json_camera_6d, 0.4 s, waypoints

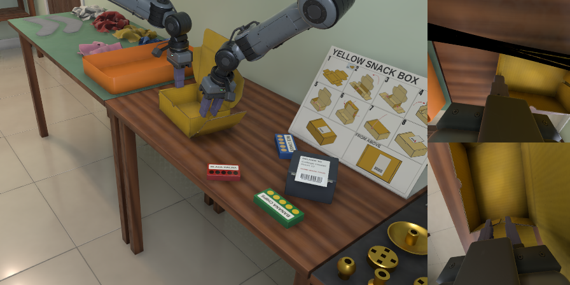R -17 -98 1300, -29 70 65, 85 -13 51, 29. L -120 -206 1452, -2 85 52, 50 47 -73, 0. Base. Camera 666, 4 -85 -52
{"right": {"position": [-0.017, -0.098, 1.300], "rotation": [-0.442, -0.706, 0.554, 0.848, -0.127, 0.514], "gripper": 0.029}, "left": {"position": [-0.120, -0.206, 1.452], "rotation": [0.867, -0.243, 0.435, 0.497, 0.466, -0.732], "gripper": 0.000}, "base": [0.000, 0.000, 0.000]}

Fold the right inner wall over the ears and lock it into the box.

{"right": {"position": [-0.011, -0.120, 1.264], "rotation": [-0.267, -0.739, 0.619, 0.929, -0.026, 0.369], "gripper": 0.019}, "left": {"position": [-0.121, -0.196, 1.459], "rotation": [0.867, -0.251, 0.432, 0.499, 0.464, -0.732], "gripper": 0.001}, "base": [0.000, 0.000, 0.000]}
